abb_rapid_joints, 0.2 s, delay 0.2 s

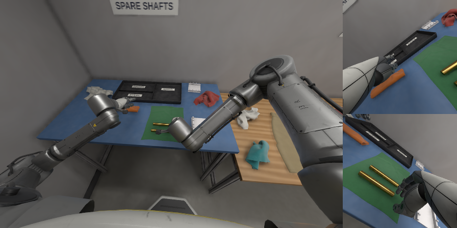R joints 90 28 -117 127 31 -80 137, 501 17 62, 3 0 -100, 100 0 3, 27, tips 15 29 134, 25 72 135, 7 72 135, -12 73 131. L joints 16 51 -26 130 24 -81 50, 571 305 113, 9 0 -100, -100 1 -9, 38, tips 30 -104 102, 29 -155 105, 5 -162 115, -19 -156 105. Torso joints 833. Base. Head 5 48. Camera 134 8 630, 66 6 -75, 9 -100 0
T_ROB_R: MoveAbsJ [89.9,27.9,-116.9,127.2,30.7,-80.3,137.5], vmax, fine, tool0;
T_ROB_R: g_MoveTo 27.3;
T_ROB_R: Set_thumb [15.0,28.9,134.2];
T_ROB_R: Set_index [25.1,72.2,135.3];
T_ROB_R: Set_middle [6.5,72.5,135.5];
T_ROB_R: Set_ring [-11.5,73.1,131.1];
T_ROB_L: MoveAbsJ [16.1,51.0,-26.4,130.0,23.8,-81.2,50.4], vmax, fine, tool0;
T_ROB_L: g_MoveTo 38.0;
T_ROB_L: Set_thumb [30.3,-104.3,101.5];
T_ROB_L: Set_index [29.1,-154.8,104.8];
T_ROB_L: Set_middle [4.7,-162.1,114.8];
T_ROB_L: Set_ring [-18.9,-156.2,104.9];
Set_torso [833.1];
Set_base [0.0,0.0,0.0];
Set_head [5.0,48.0];

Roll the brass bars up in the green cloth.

T_ROB_R: MoveAbsJ [89.2,30.8,-118.1,130.3,28.6,-81.1,137.6], vmax, fine, tool0;
T_ROB_R: g_MoveTo 27.5;
T_ROB_R: Set_thumb [15.3,28.9,134.2];
T_ROB_R: Set_index [25.1,72.3,135.3];
T_ROB_R: Set_middle [6.6,72.3,135.4];
T_ROB_R: Set_ring [-11.5,72.3,131.1];
T_ROB_L: MoveAbsJ [16.1,51.0,-26.4,129.9,23.8,-81.1,50.4], vmax, fine, tool0;
T_ROB_L: g_MoveTo 38.1;
T_ROB_L: Set_thumb [29.9,-104.2,101.9];
T_ROB_L: Set_index [29.1,-154.9,104.7];
T_ROB_L: Set_middle [4.7,-165.5,110.3];
Set_base [-0.1,0.0,0.0];
